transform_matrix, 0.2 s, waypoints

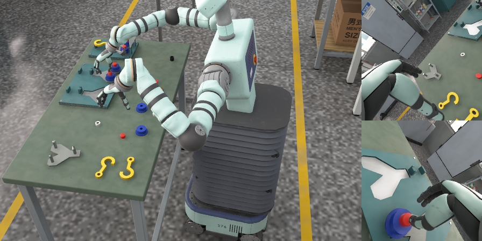R 664 -48 875, 0 0 -100, 87 49 0, 31, tips 12 18 103, 17 61 105, 3 62 106. L 389 428 1089, 0 0 -100, -100 0 0, 81, tips 13 10 103, 18 -89 104, 3 -89 105. Base. Camera -159 1465 2022, 21 -72 -66, -96 -26 -2
right matrix: -0.492 0.870 0.002 0.664 0.870 0.492 0.002 -0.048 0.001 0.003 -1.000 0.875; gripper: 0.031; thumb: 0.012 0.018 0.103; index: 0.017 0.061 0.105; middle: 0.003 0.062 0.106
left matrix: -0.001 -1.000 0.001 0.389 -1.000 0.001 -0.001 0.428 0.001 -0.001 -1.000 1.089; gripper: 0.081; thumb: 0.013 0.010 0.103; index: 0.018 -0.089 0.104; middle: 0.003 -0.089 0.105
base: 0.000 0.000 0.000

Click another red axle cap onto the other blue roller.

right matrix: -0.493 0.870 0.001 0.665 0.870 0.493 0.001 -0.047 0.001 0.002 -1.000 0.860; thumb: 0.012 0.017 0.105; middle: 0.004 0.062 0.106
left matrix: -0.001 -1.000 -0.002 0.391 -1.000 0.001 -0.001 0.428 0.001 0.002 -1.000 1.088
